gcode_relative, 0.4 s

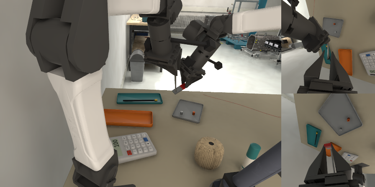R 406 -40 132, 20 41 -89, -85 -38 -36, 19. L 329 36 219, 46 -29 -84, -67 50 -55, 22. Camera -204 250 425, 87 -16 -47, -16 -99 3

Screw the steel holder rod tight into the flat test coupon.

T1 G91 G1 X0.0 Y0.0 Z0.0 A0.0 B0.0 C0.0 S8.7
T2 G91 G1 X3.3 Y2.5 Z-0.8 A-9.5 B8.1 C18.4 S21.6
